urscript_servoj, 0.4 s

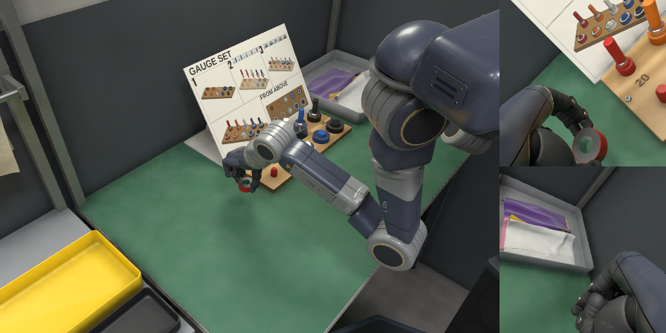R joints -11 37 40 122 -4 -113 -31, 450 -299 1092, 9 0 -100, 100 -4 9, 0, tips 21 44 80, 17 48 124, 6 43 74, -10 40 66, -22 39 60. L joints 80 -7 -46 116 7 -74 -19, 396 343 907, 2 1 -100, -96 -28 -2, 33, tips 15 -21 124, 24 -69 125, 6 -69 126, -10 -42 56, -22 -42 51. Torso joints 664. Base. Camera -311 602 1602, 71 -27 -65, -36 -93 0
servoj([-0.1993, 0.6422, 0.7002, 2.1313, -0.0724, -1.9666, -0.5438]) # right
rq_move(255) # right
set_thumb([0.021, 0.044, 0.080]) # right
set_index([0.017, 0.048, 0.124]) # right
set_middle([0.006, 0.043, 0.074]) # right
set_ring([-0.010, 0.040, 0.066]) # right
set_little([-0.022, 0.039, 0.060]) # right
servoj([1.3891, -0.1288, -0.7993, 2.0184, 0.1175, -1.2934, -0.3332]) # left
rq_move(168) # left
set_thumb([0.015, -0.021, 0.124]) # left
set_index([0.024, -0.069, 0.125]) # left
set_middle([0.006, -0.069, 0.126]) # left
set_ring([-0.010, -0.042, 0.056]) # left
set_little([-0.022, -0.042, 0.051]) # left
set_torso([0.664])
set_base([0.000, 0.000, 0.0000])

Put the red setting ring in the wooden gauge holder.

set_thumb([0.021, 0.044, 0.081]) # right
set_index([0.017, 0.047, 0.124]) # right
set_little([-0.023, 0.039, 0.060]) # right
servoj([1.2397, -0.0318, -0.9450, 2.0083, 0.0882, -1.3336, -0.1782]) # left
rq_move(206) # left
set_thumb([0.017, -0.047, 0.117]) # left
set_index([0.023, -0.057, 0.122]) # left
set_middle([0.006, -0.057, 0.121]) # left
set_ring([-0.011, -0.043, 0.056]) # left
set_little([-0.022, -0.042, 0.052]) # left
set_base([0.000, 0.000, -0.0001])
